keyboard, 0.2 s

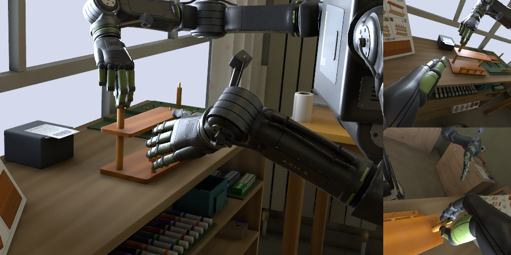R -135 299 1312, 3 100 -5, 40 -6 -92, 8, tips 15 34 124, 24 56 125, 6 58 125, -10 40 59, -21 39 54. L 50 312 1043, 36 57 74, 92 -7 -39, 30, tips 56 -104 74, 27 -144 97, 4 -154 102, -18 -145 97, -40 -123 85. Base. Camera 469, 2 26 97, 100 -6 0

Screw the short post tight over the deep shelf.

R> f2 e20 x8 ring 0 0 -1 L> x1
